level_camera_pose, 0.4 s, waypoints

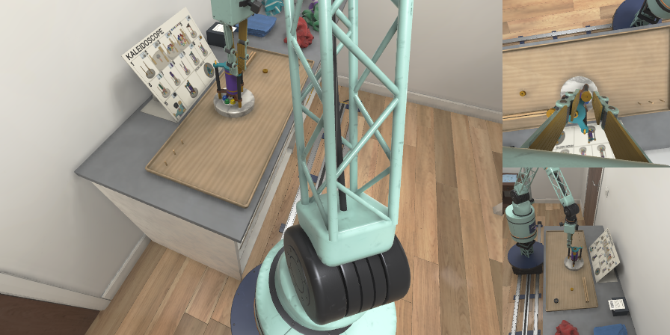R -48 494 793, 0 100 0, -62 0 -78, 33. Base. Camera 718, 0 82 57, 100 0 0
R488623448500600500438500422033 B500500500

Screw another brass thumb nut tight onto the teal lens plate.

R488623448500600500501500400033
